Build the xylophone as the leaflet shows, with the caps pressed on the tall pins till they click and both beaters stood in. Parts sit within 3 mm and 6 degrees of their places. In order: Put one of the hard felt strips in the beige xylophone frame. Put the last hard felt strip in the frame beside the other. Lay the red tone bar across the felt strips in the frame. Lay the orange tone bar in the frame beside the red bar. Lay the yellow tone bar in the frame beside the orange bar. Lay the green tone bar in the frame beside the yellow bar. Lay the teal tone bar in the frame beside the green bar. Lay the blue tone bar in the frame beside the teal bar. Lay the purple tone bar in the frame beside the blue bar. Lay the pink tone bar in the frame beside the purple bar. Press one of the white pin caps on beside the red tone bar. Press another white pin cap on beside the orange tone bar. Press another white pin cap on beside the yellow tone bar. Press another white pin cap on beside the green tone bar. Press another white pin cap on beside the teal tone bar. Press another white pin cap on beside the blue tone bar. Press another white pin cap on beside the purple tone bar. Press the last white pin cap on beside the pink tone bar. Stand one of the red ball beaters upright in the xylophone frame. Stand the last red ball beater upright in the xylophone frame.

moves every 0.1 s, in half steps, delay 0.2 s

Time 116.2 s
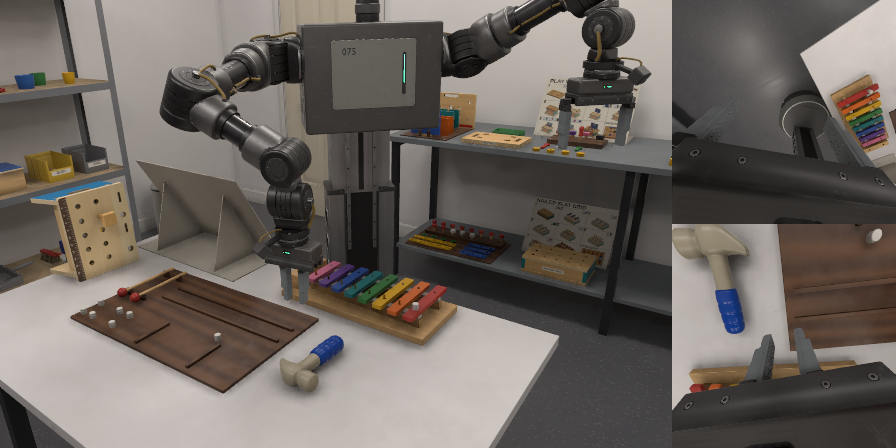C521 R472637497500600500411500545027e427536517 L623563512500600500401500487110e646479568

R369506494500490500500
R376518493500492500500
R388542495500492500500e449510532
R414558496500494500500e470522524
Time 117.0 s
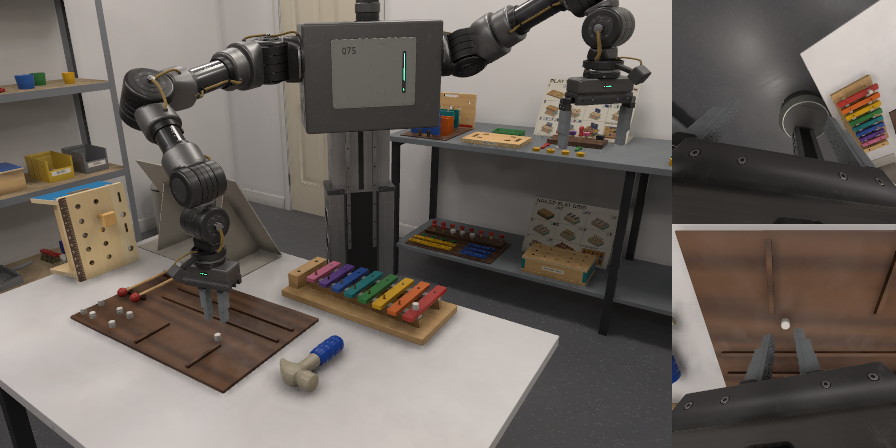C521 R433648495500600500407500536027e402537530 L623563512500600500401500487110e646479568

hold
hold
R499502501
R499508501
R499516501
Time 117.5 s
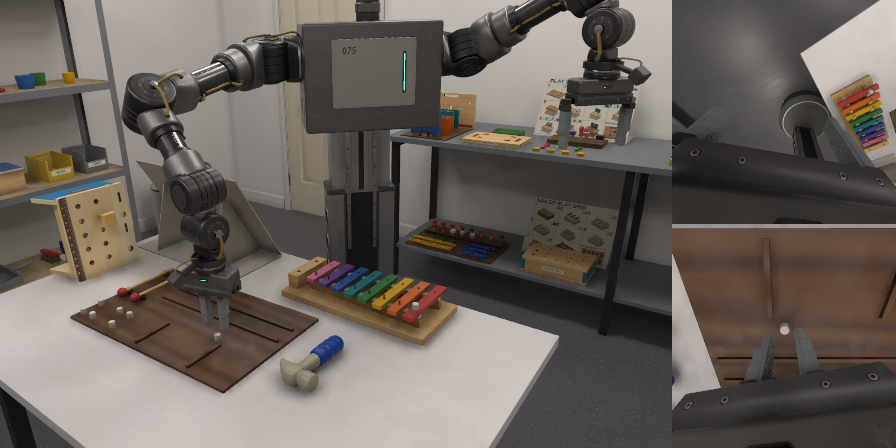C521 R433650495500600500407500536027e402540530 L624563512500600500401500487110e646479568

R500528500
R500534500
R500532500
R500522500
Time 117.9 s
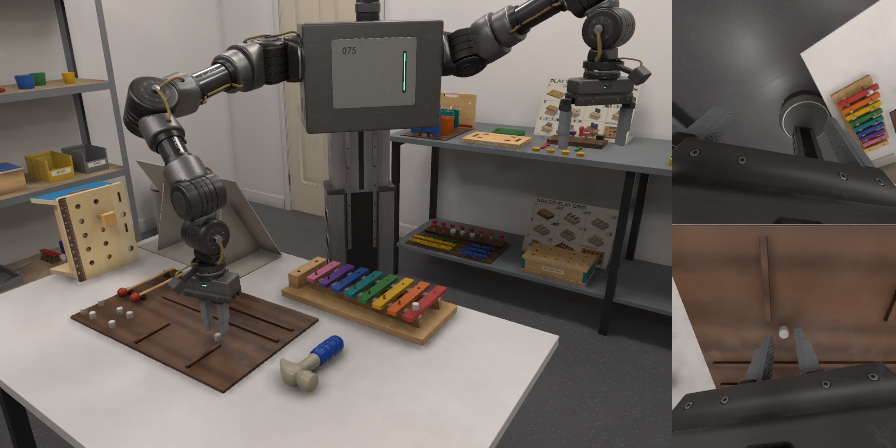C521 R432654495500600500407500536027e403542530 L624563512500600500401500487110e646479568

R500512500
hold
hold
R500498500500500500473
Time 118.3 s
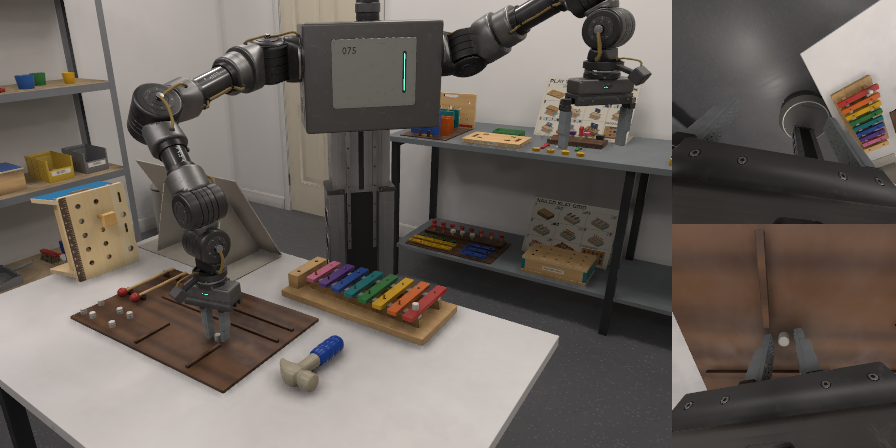C521 R432658495500600500407500536027e405545530 L624563512500600500401500487110e646479568

hold
hold
hold
hold
hold
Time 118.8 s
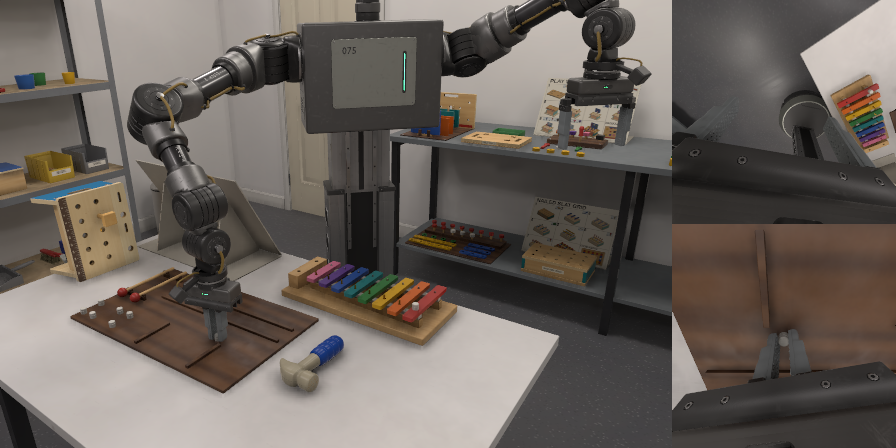C521 R432658495500600500407500536013e405545530 L624564512500600500401500487110e646479568

R500480500
R503458500
R514426501
R532410506500504500500
R563412508500506500500e508446485
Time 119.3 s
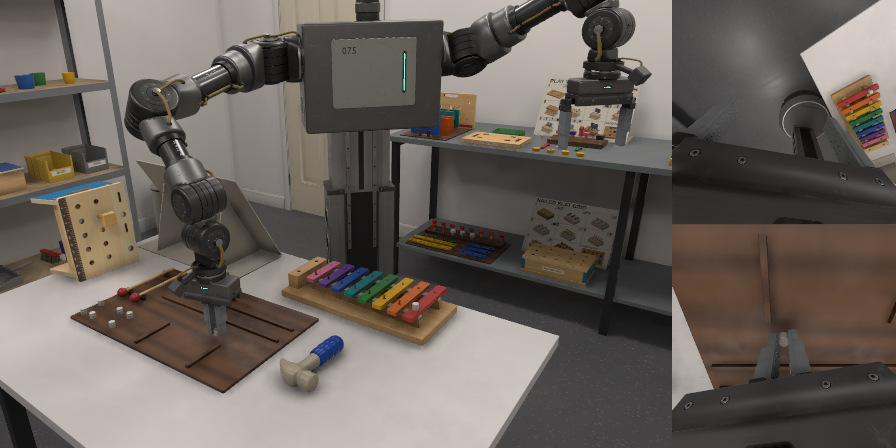C521 R432654495500600500407500536013e403543530 L624564512500600500401500487110e646479568

R591432512501508501500
R617458514501510501500
R625480514503510500500
R628494515501510499500
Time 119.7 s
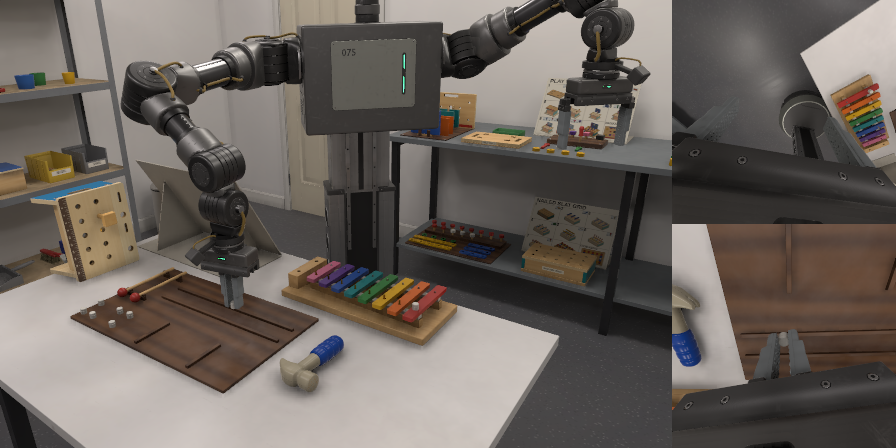C521 R445638497500600499408500540013e404534528 L623563512500600500401500487110e646480568

R629500516500510500500
R627500516500510500500
R628500517500510500500e605510465
R629500516500510500500
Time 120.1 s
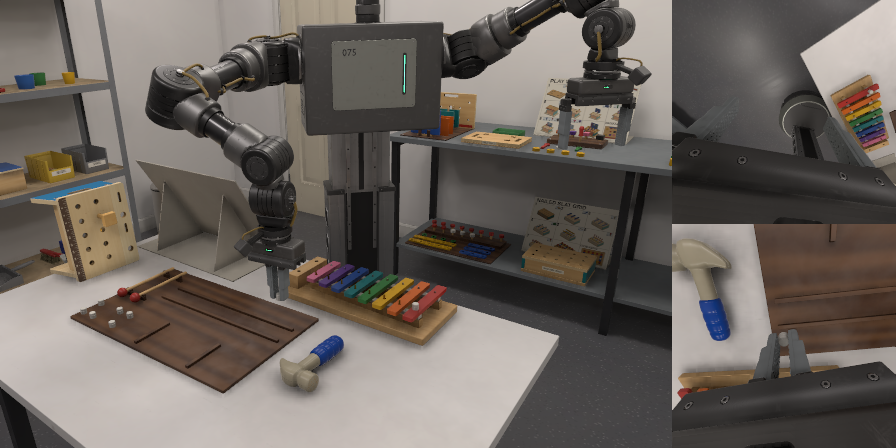C521 R466637499500600500411500546013e419535520 L624564512500600500401500487110e646480568

R629500516500510500500
R628502515499510499500
R625498514499510499500
R627500516499510499500
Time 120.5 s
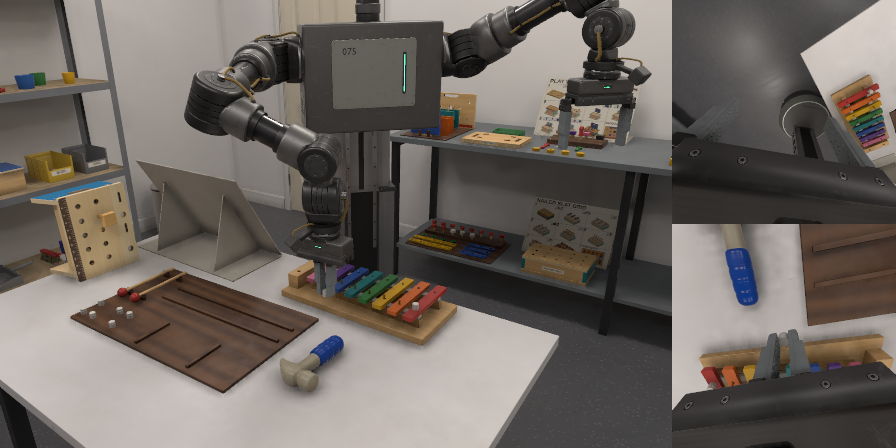C521 R493637503499600500415499552013e439538514 L624564512500600500401500487110e646479568

R627502516500510500500
R618508515500508500500e613512509
R605512513e608510513
R572518508e571514514
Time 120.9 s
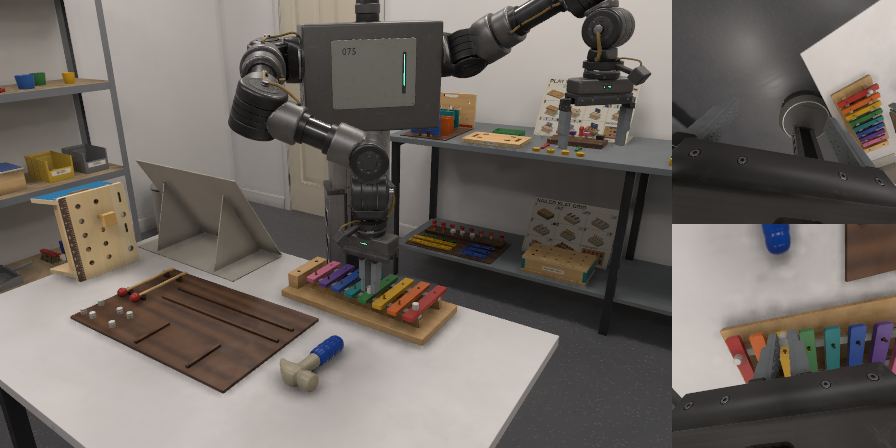C521 R517637506500600500418500558013e460541513 L624563512500600500401500487110e646479568

R539524505e545518511
R514518501
hold
hold
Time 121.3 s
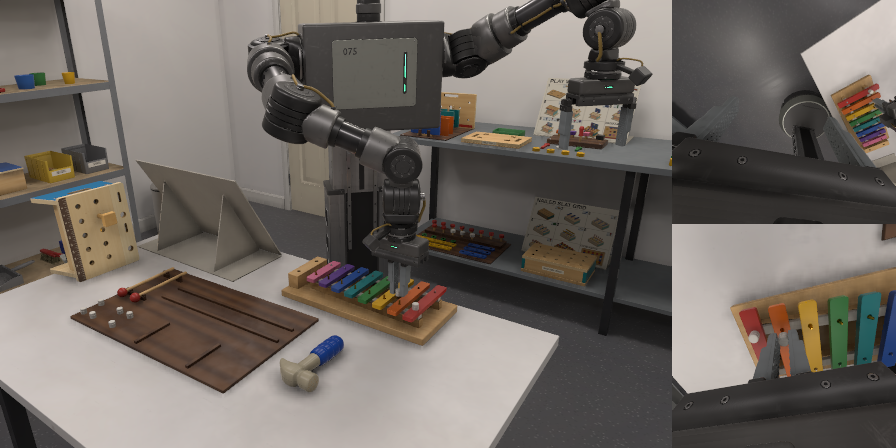C521 R530641507500600500419500559013e476543516 L624564512500600500401500487110e646479568

R500500500500502500500
hold
hold
hold
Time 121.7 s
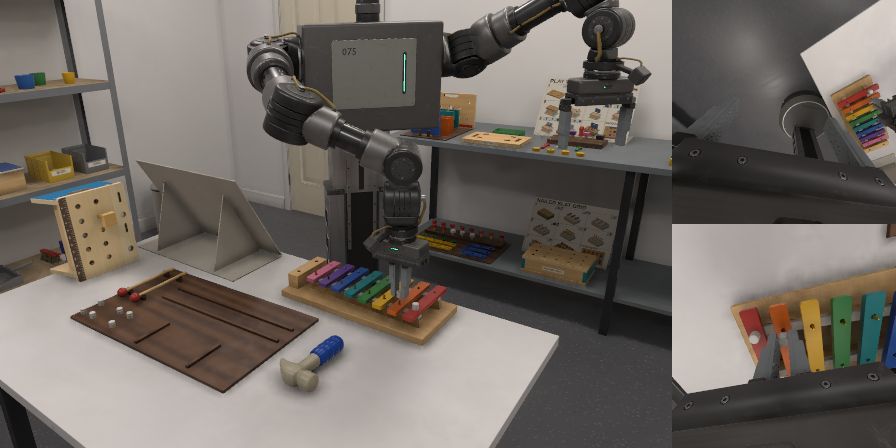C521 R530641507500600500419500559013e477544516 L624563512500600500401500487110e646479568

R497502500500498500500
R499504499
R499508499
R500510500
R500510500
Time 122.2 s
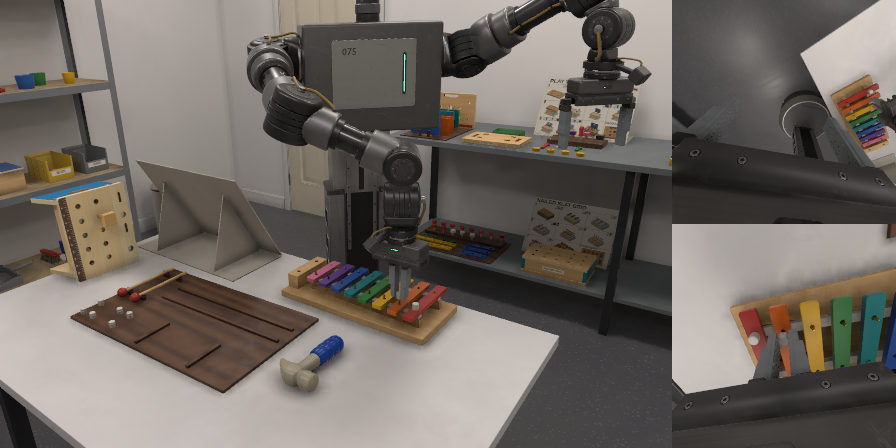C521 R530642507500600500419500559013e477544516 L624563512500600500401500487110e646480568

R500510500
R500510500
R499512501
R500510500
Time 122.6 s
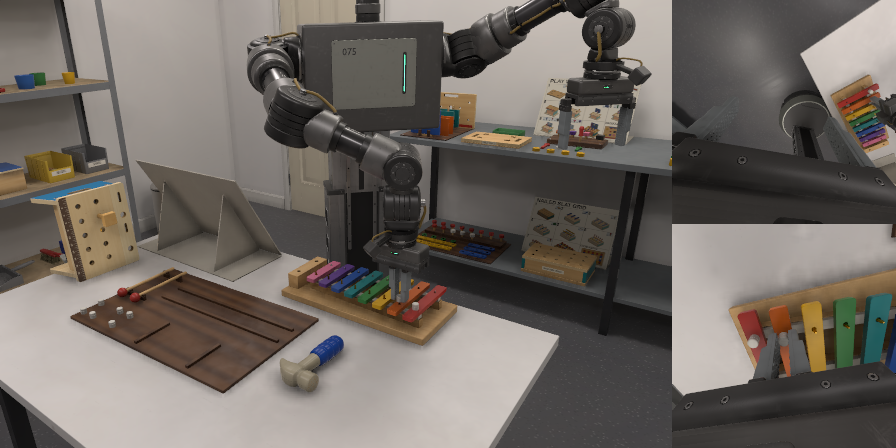C521 R530643507500600500419500559013e477546517 L624564512500600500401500487110e646480568

R500510500
R500512500
R500516500
R500500500
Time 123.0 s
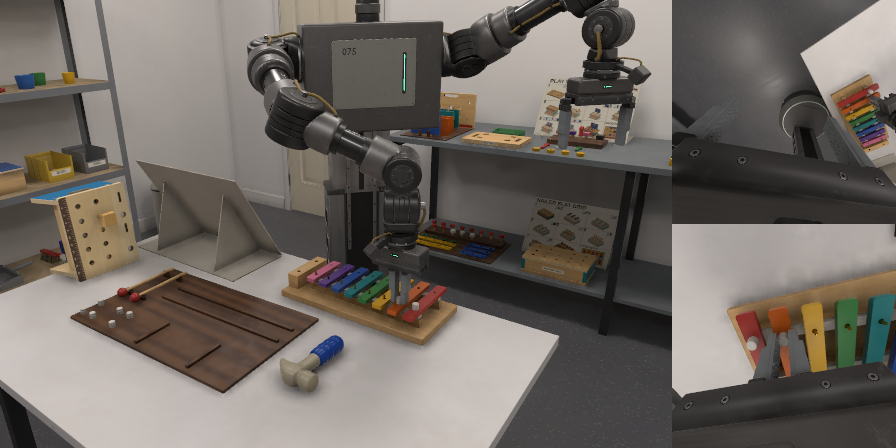C521 R530645507500600500419500559013e478547517 L624563512500600500401500487110e646479568

hold
hold
hold
hold
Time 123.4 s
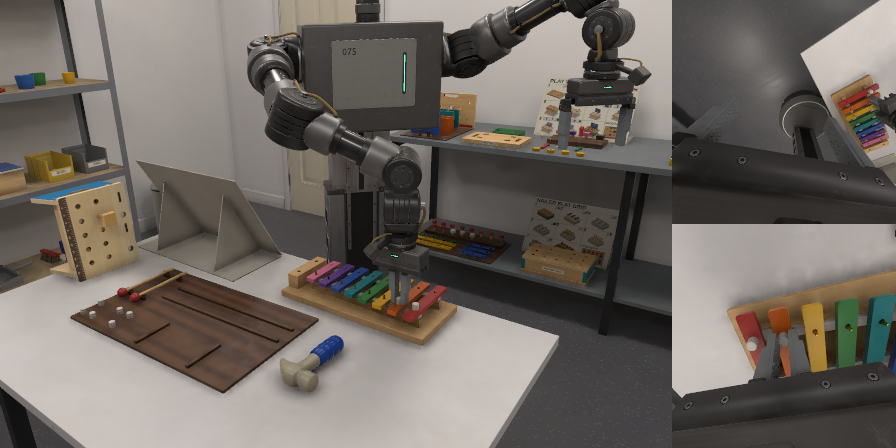C521 R530645507500600500419500559013e477547517 L624564512500600500401500487110e646480568

hold
R500498500
R500496500
hold
hold
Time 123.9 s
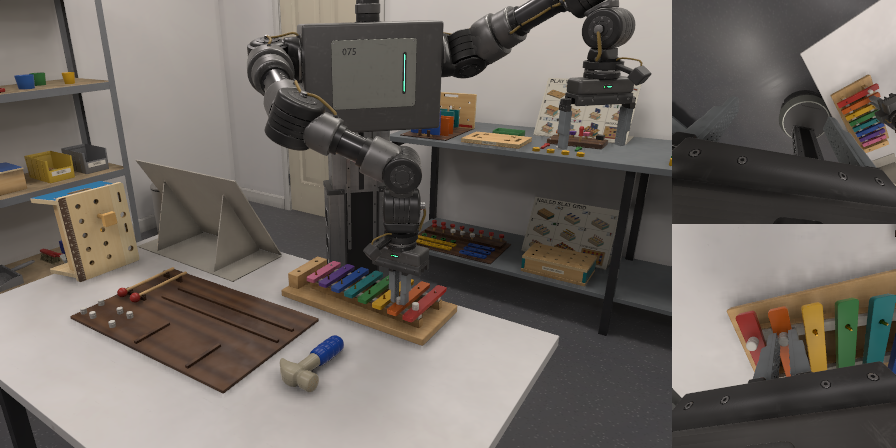C521 R530645507500600500419500559013e477547517 L624563512500600500401500487110e646480568

R500496500500500500511
hold
hold
hold
R499496501
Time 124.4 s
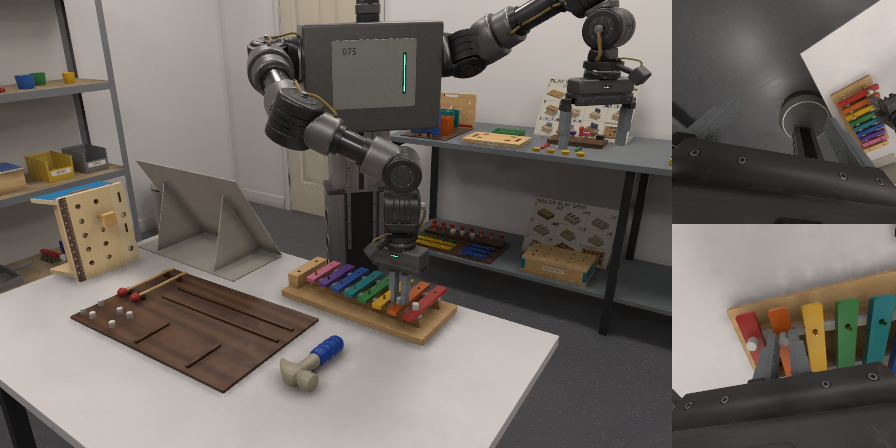C521 R530645507500600500419500559021e477547517 L624563512500600500401500487110e646479568

R497482503
R489466502
R453462504
R413468508500500500503
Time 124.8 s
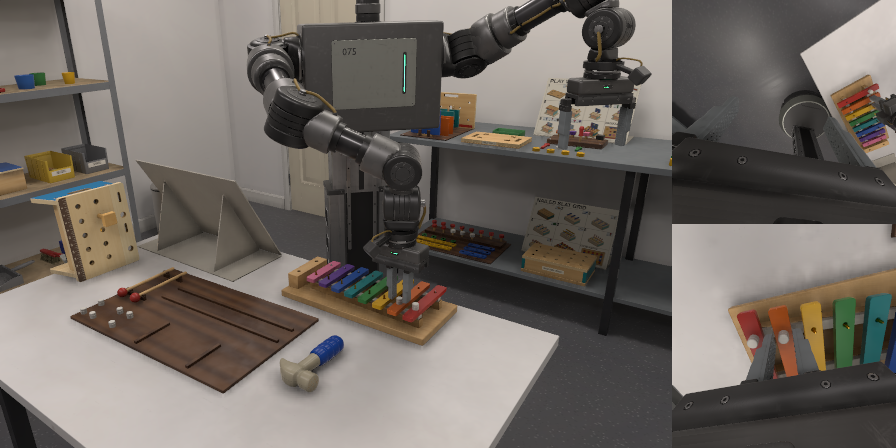C521 R530643507500600500419500559024e477546517 L624564512500600500401500487110e646480568

R383482510
R375492512
R369498512e377488500
R369498512e378484507
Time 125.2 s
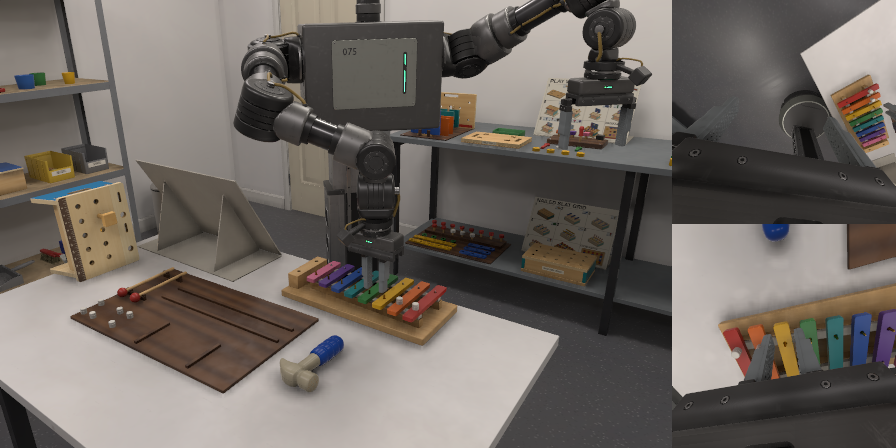C521 R517637508500600499419500559027e463542514 L624564512500600500401500487110e646480568

R372500512
R370500514
R370500514
R366500512
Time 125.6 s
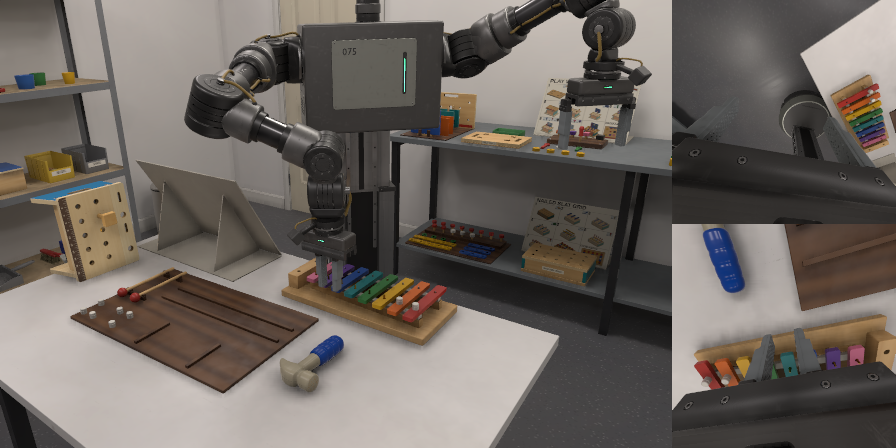C521 R492637510500600499419500559027e439539515 L624564512500600500401500487110e646480568

R369500512
R370500511
R372500512e395482559
R370500511
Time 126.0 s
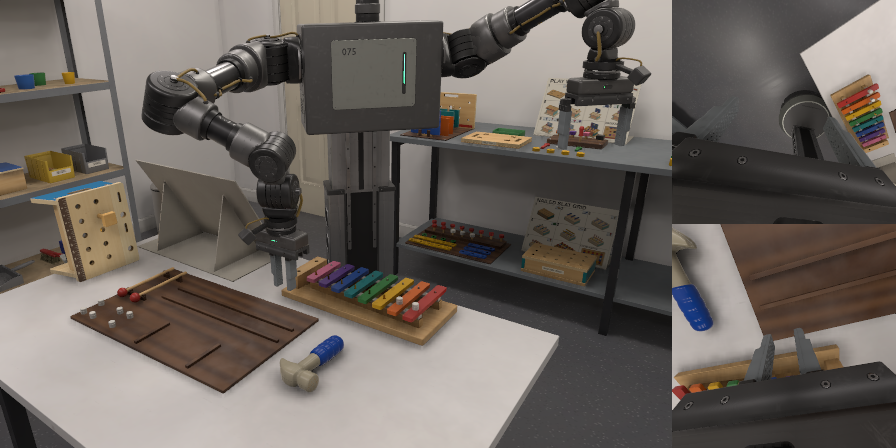C521 R465637513500600500419500559027e416538522 L623563512500600500401500487110e646480568

R372500512
R372500512500502500500
R369500512
R372500512
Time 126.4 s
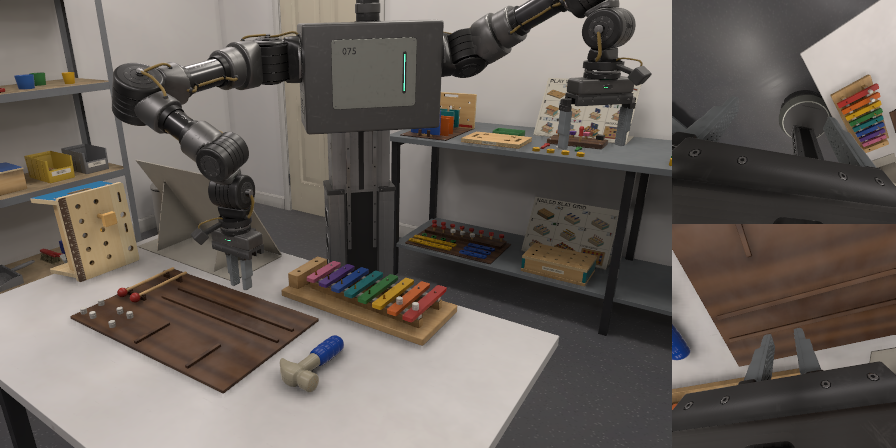C521 R440637515500600500419500559027e396535534 L624564512500600500401500487110e646479568

R369500512
R372500512e442484576
R370498511
R370500511
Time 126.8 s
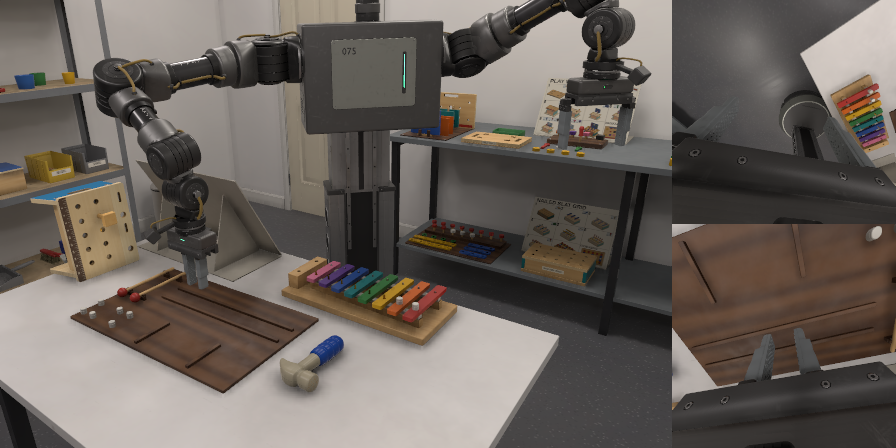C521 R416637517500600500419500559027e381533549 L624563512500600500401500487110e646479568

R370506511
R375516512
R389538510
R410556507
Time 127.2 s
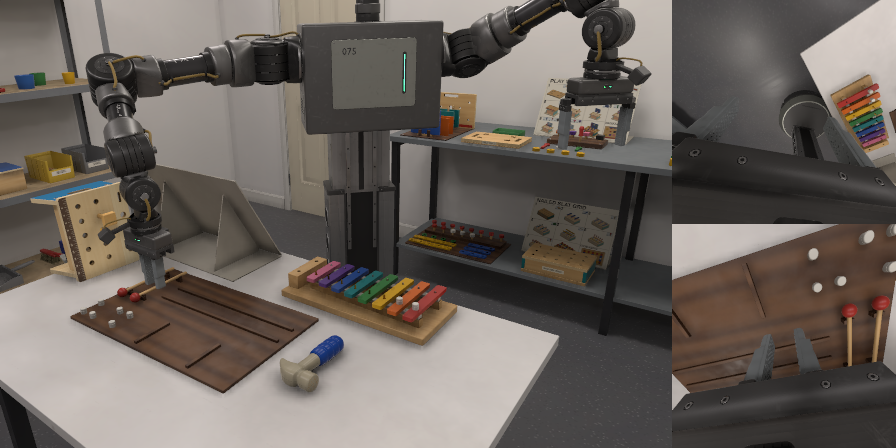C521 R392638519500600500419500559027e372531562 L624563512500600500401500487110e646479568

R447562504
R474550501
R494530500
hold
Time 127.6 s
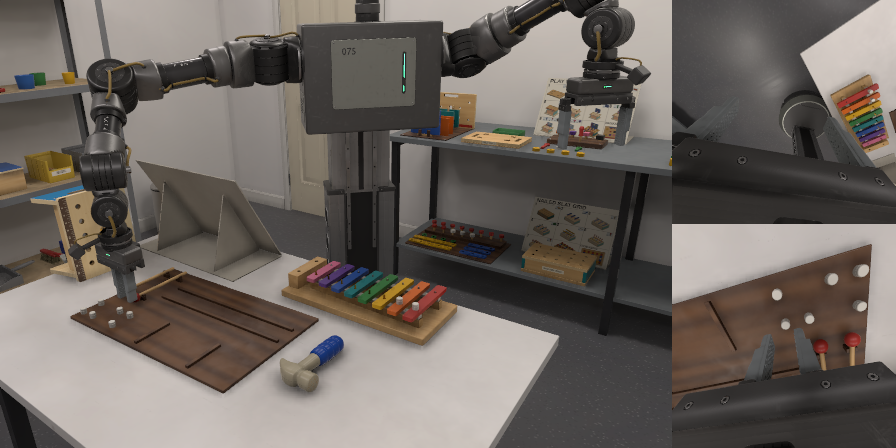C521 R377646520500600500419500559027e371535565 L623563512500600500401500487110e646479568

hold
hold
hold
R501508501
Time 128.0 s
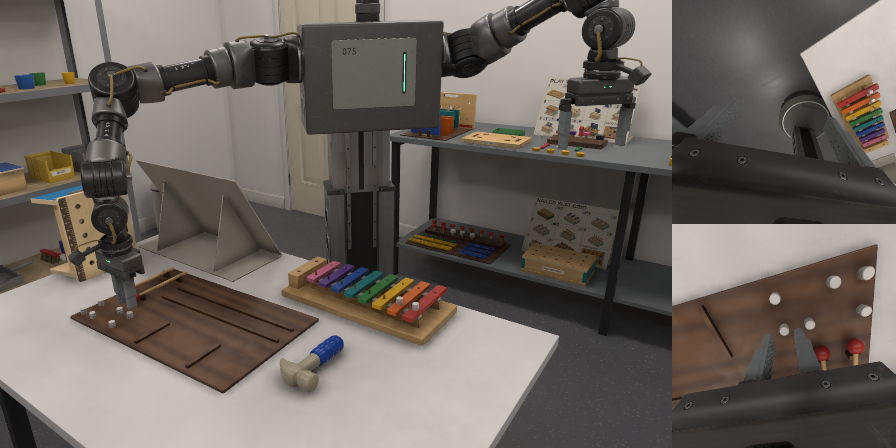C521 R376650520500600500419500559027e372536564 L624563512500600500401500487110e646479568

R501516501
R501528501e509510484
R500534500
R500532500
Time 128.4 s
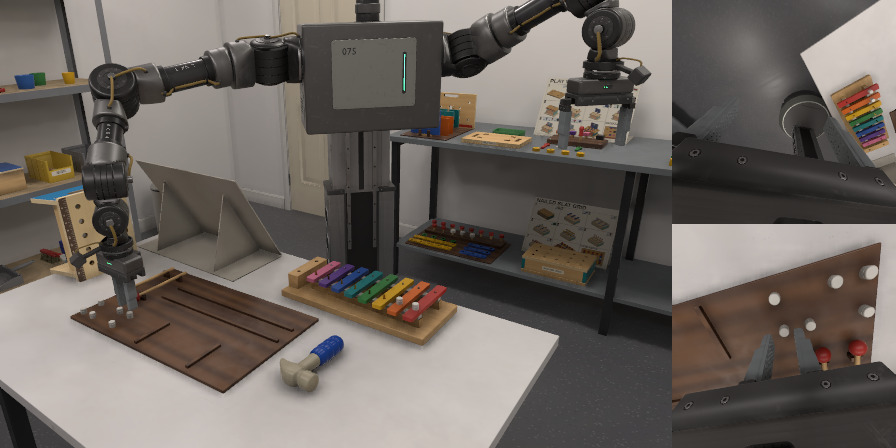C521 R377651520500600500419500559027e372537563 L624563512500600500401500487110e646479568

R500522500
R500512503
hold
hold
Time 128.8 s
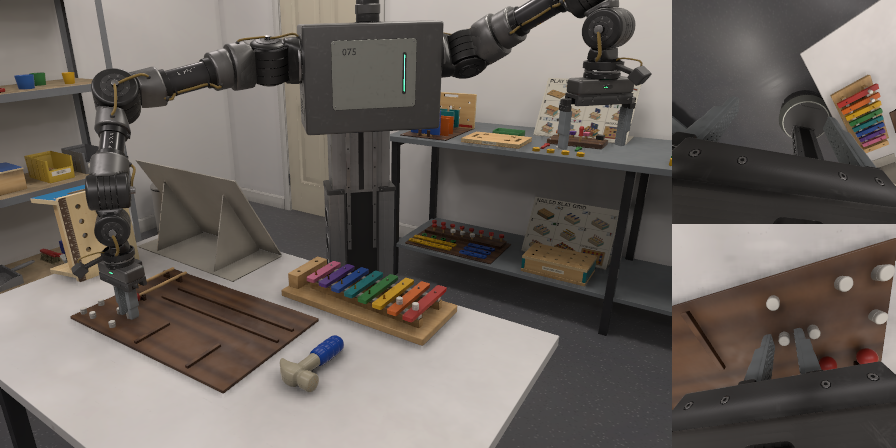C521 R377657520500600500419500559027e374540560 L624563512500600500401500487110e646480568

R501498499500498500473
hold
R500500500
hold
hold
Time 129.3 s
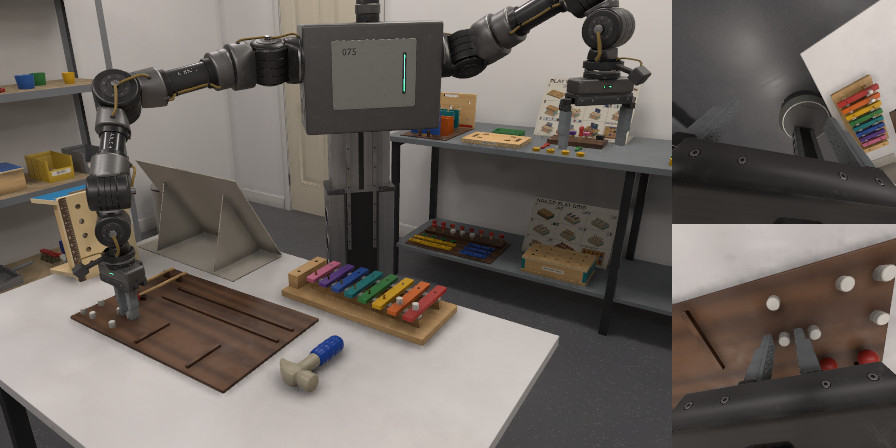C521 R377658520500600500419500559023e375540560 L624563512500600500401500487110e646480568

hold
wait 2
R500482500
R503460500
R514428498
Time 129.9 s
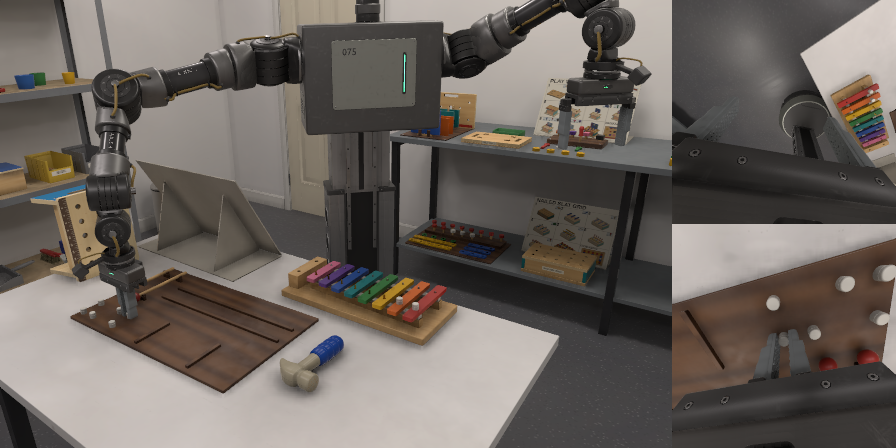C521 R377658520500600500419500559013e375540560 L624564512500600500401500487110e646480568

R531410499
R562410498
R591428497
R612458494
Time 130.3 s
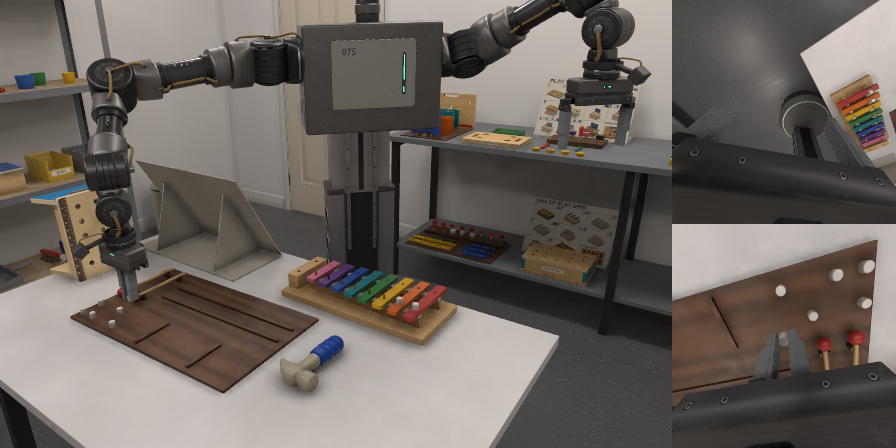C521 R379646520500600499419500559013e371534565 L623563512500600500401500487110e646480568

R624480492e526494451
R629496492e538498431
R631498494
R628500496
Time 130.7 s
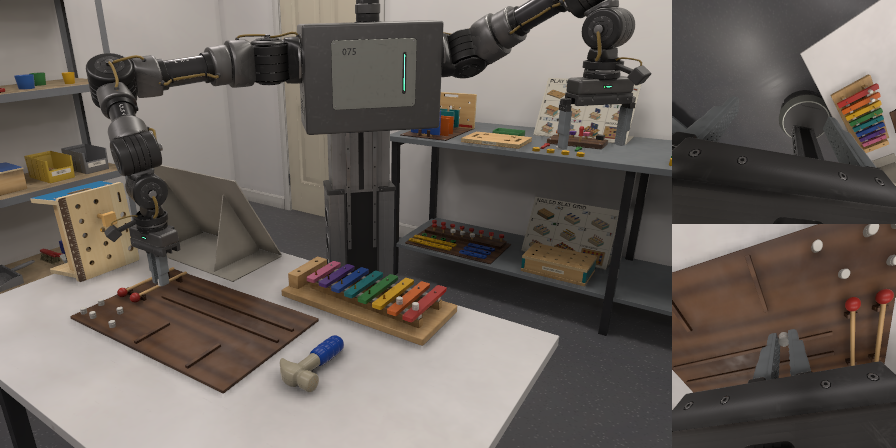C521 R398637519500600500419500559013e372531562 L624563512500600500401500487110e646480568

R628498493
R628500493500502500500
R628502493
R629500495e586512419
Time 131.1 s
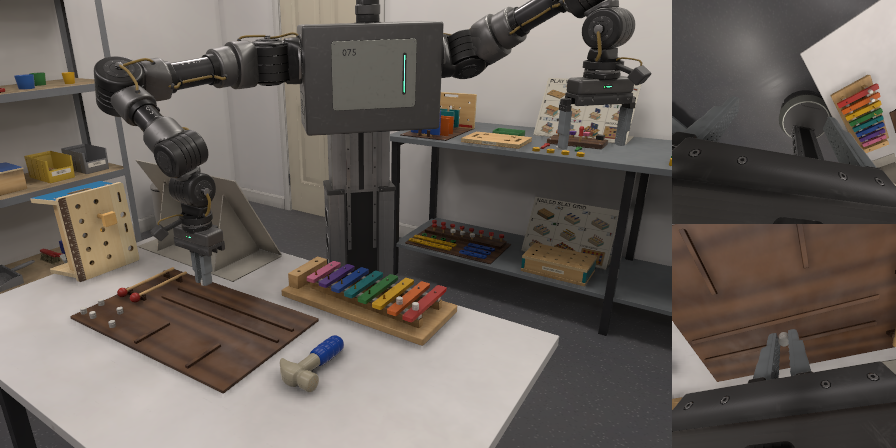C521 R422636518500600500419500559013e382532548 L624563512500600500401500487110e646480568

R626500495e590510423
R629500495e599510425
R629500495e605514431
R628500493e610512437
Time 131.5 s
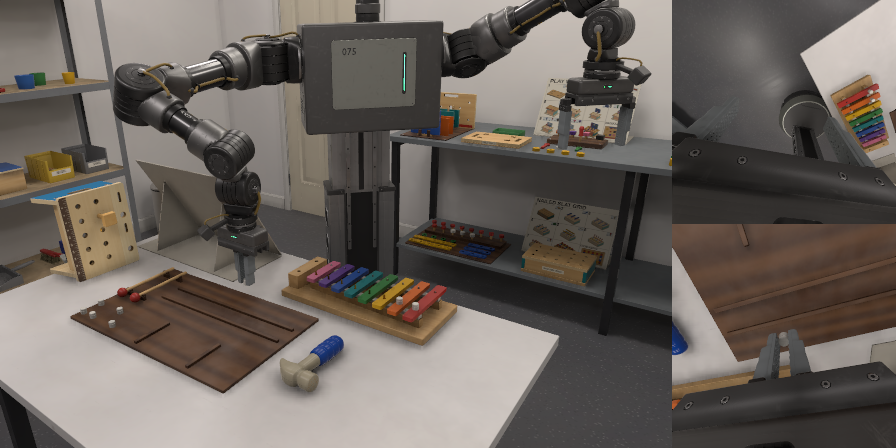C521 R446636517500600500419500559013e397535533 L624563512500600500401500487110e646479568

R628500493e614512444
R628500493e618508452
R628498493
R626498495
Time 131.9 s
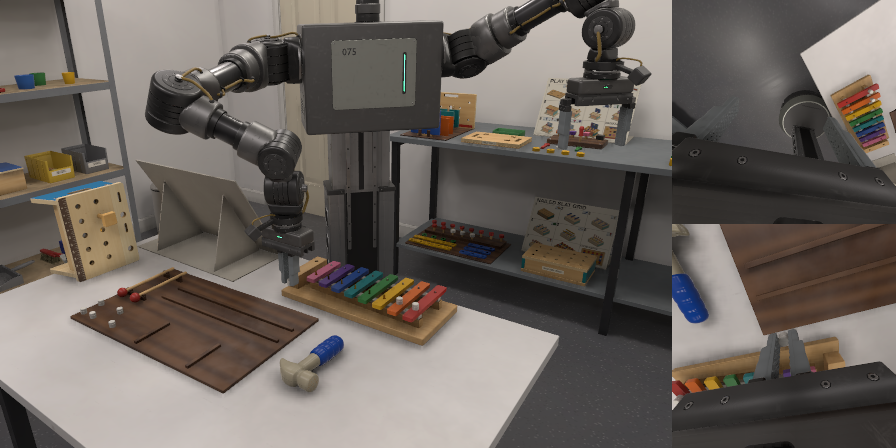C521 R470637516500600500420500559013e418537521 L624564512500600500401500487110e646480568

R626500495
R626500495
R625502493
R618506494
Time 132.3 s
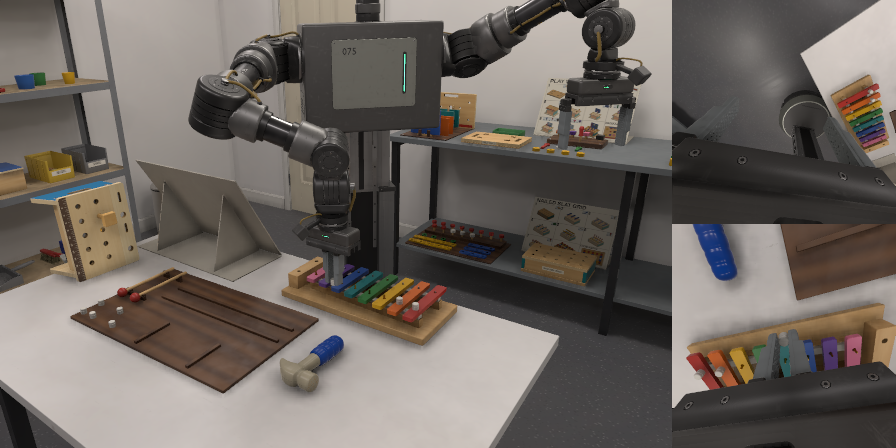C521 R497637515499600500420499559013e441539514 L624564512500600500401500487110e646479568

R605512495
R572520497
R543524500
R514518498
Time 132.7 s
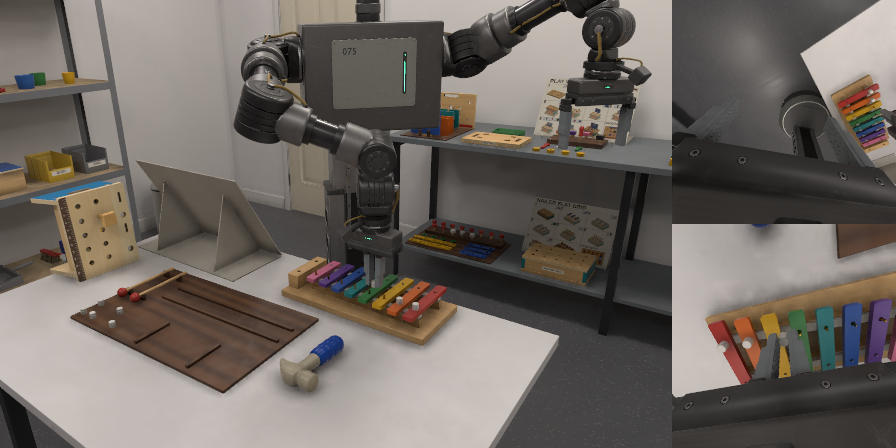C521 R519638514499600500419499559013e463542514 L624564512500600500401500487110e646479568

hold
hold
R499500501
hold
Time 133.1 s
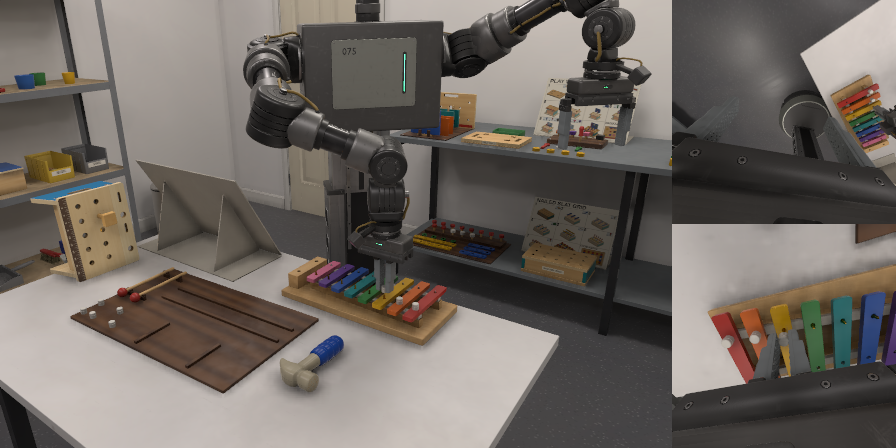C521 R522641513500600500419500559013e468545515 L624563512500600500401500487110e646479568

hold
R497504500
R497506500
R497508500
R500508500
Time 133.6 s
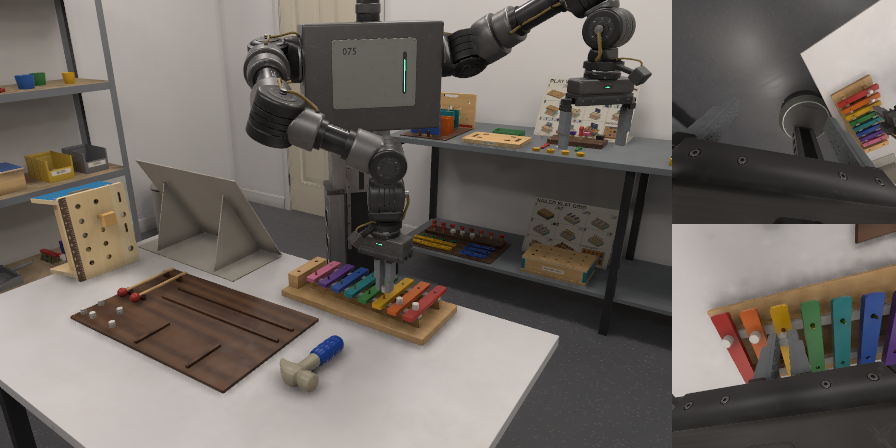C521 R522641513500600500419500559013e468545515 L624564512500600500401500487110e646479568

R500510500
R500510500
R500510500
R500512500
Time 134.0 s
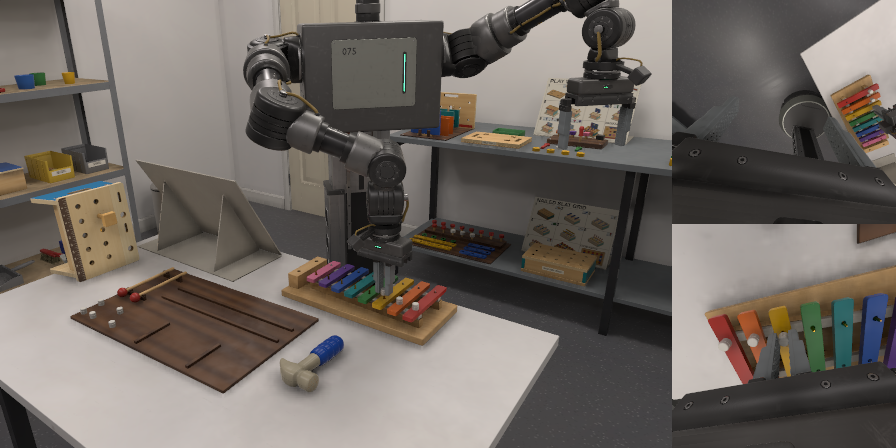C521 R522643513500600500419500559013e468546515 L624564512500600500401500487110e646479568

R500510500e506500500
R499510501
R499514501
R499516501
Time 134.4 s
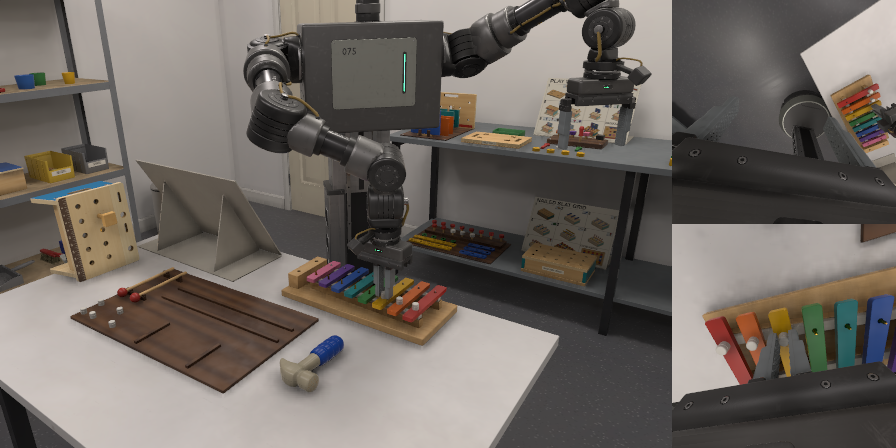C521 R522645513500600500420500559013e469547515 L624563512500600500401500487110e646479568

R500500500
hold
hold
hold
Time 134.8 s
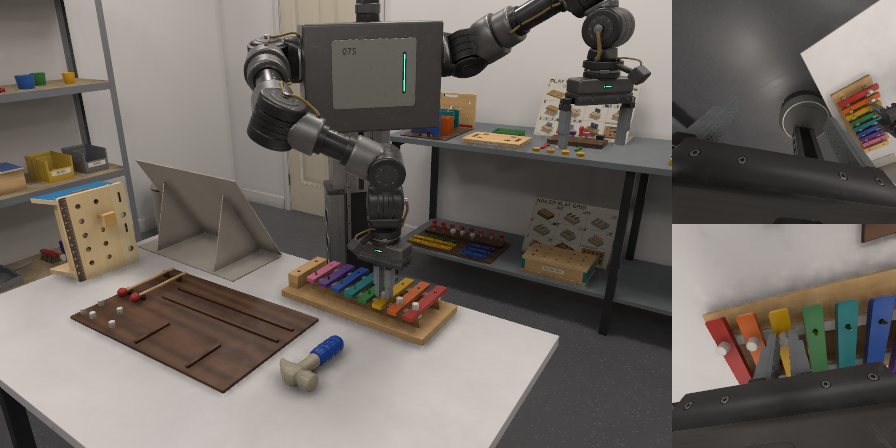C521 R522645513500600499419500559013e469547515 L624563512500600500401500487110e646479568

hold
hold
R500498503
R500496503
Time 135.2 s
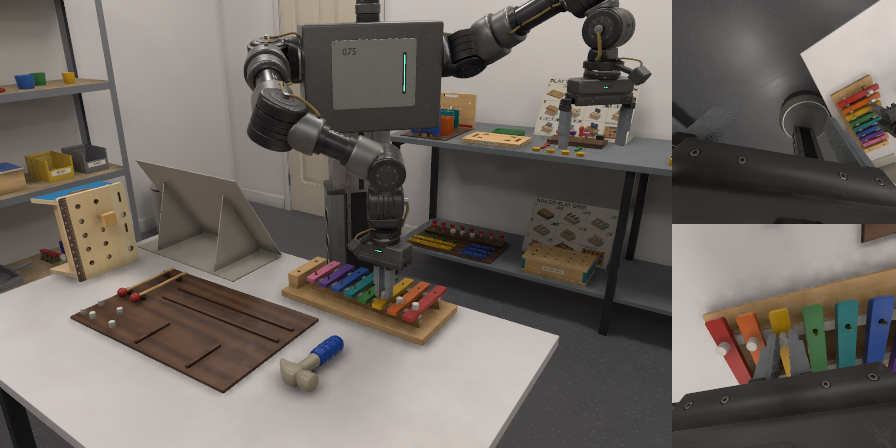C521 R522645513500600500419500559013e469547515 L624563512500600500401500487110e646480568

hold
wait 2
R500498503
hold
hold
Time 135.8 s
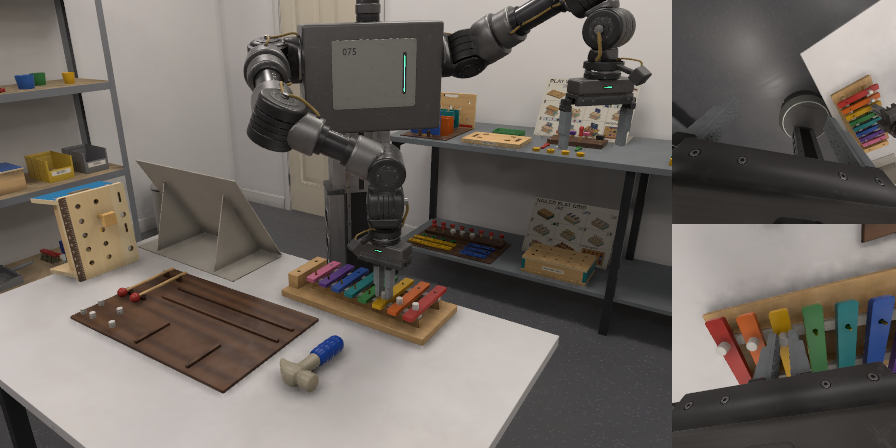C521 R522645513500600500419500559013e469547515 L624564512500600500401500487110e646479568

hold
R500500500500500500500
hold
hold
hold
R499500501500500500511
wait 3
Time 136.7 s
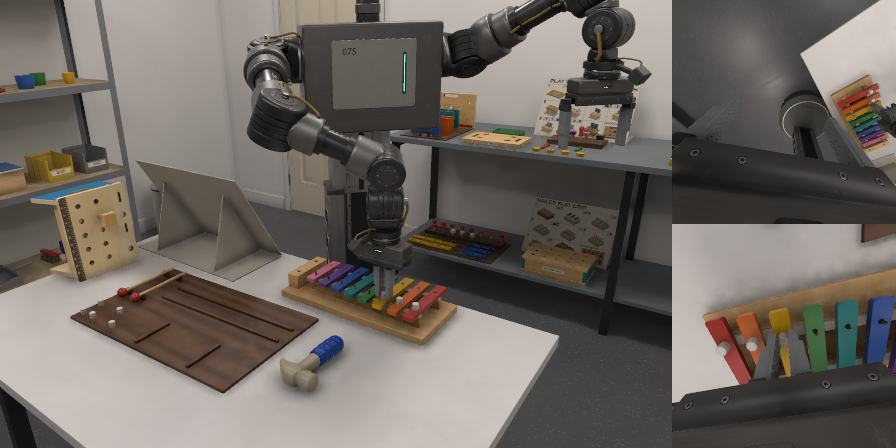C521 R522645513500600500420500559013e469547515 L624563512500600500401500487110e646479568

R500494500
R497478500
R487462501
R450460501
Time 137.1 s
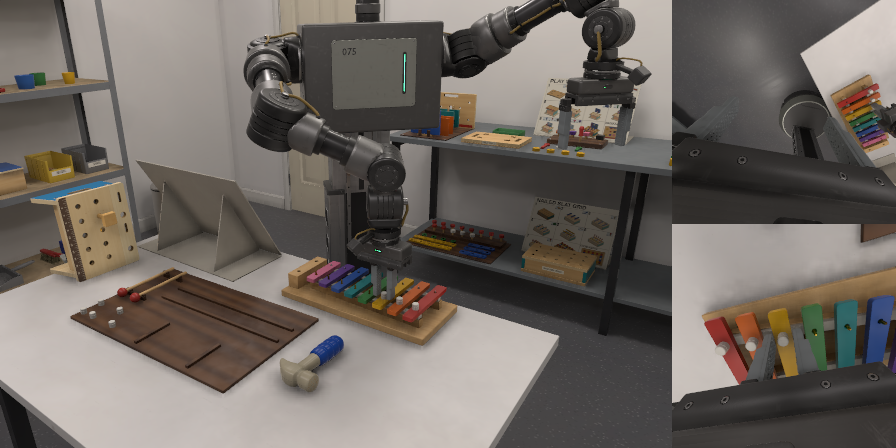C521 R522645513500600500419500559024e469547515 L624563512500600500401500487110e646480568

R412470500500500500503
R383482497
R373492498
R370498498e378484510
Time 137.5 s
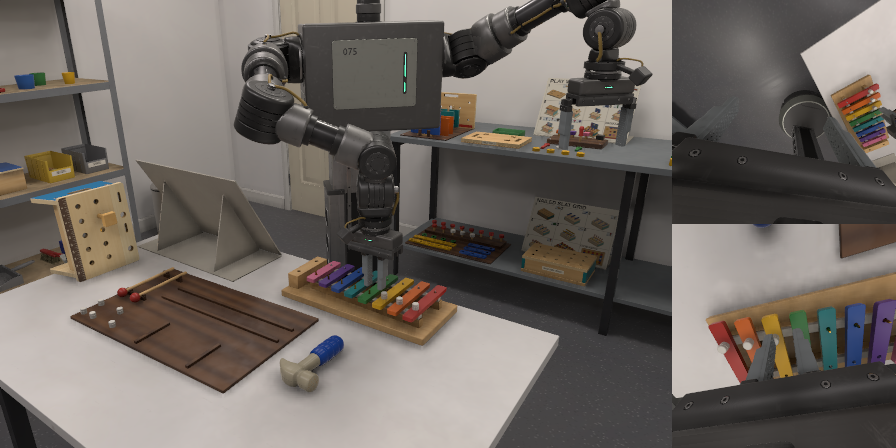C521 R514638513500600499420500559024e460542514 L624564512500600500401500487110e646480568

R371500499
R373500498
R371500499
R371500499
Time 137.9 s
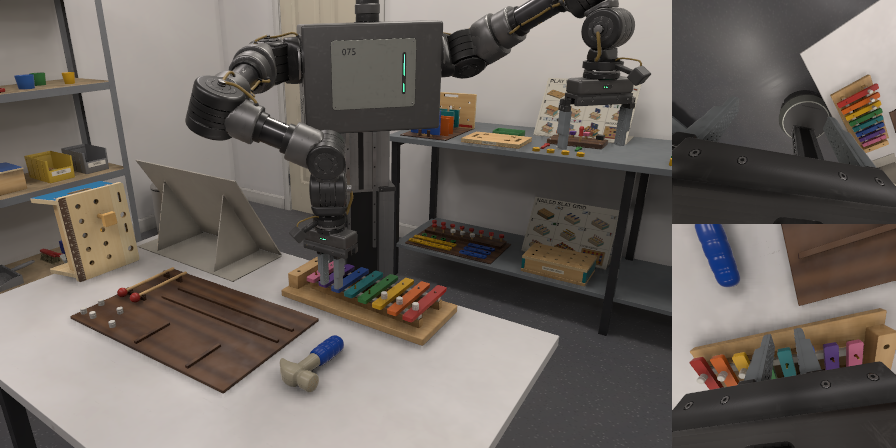C521 R490637513500600499420501559027e437539515 L623564512500600500401500487110e646480568

R370500498e385484548
R370500498e396482552
R373500498
R373498498
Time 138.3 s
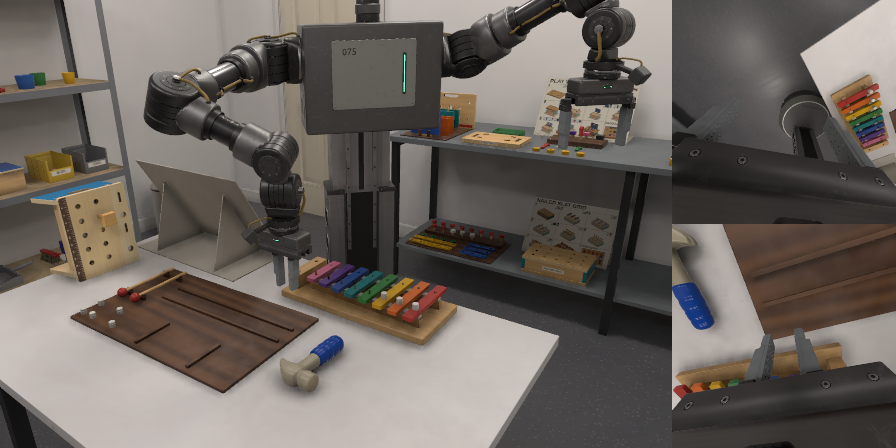C521 R466637512500600499420500559027e414537522 L624563512500600500401500487110e646480568

R373500498
R370500498
R371500499
R370500498e435482566
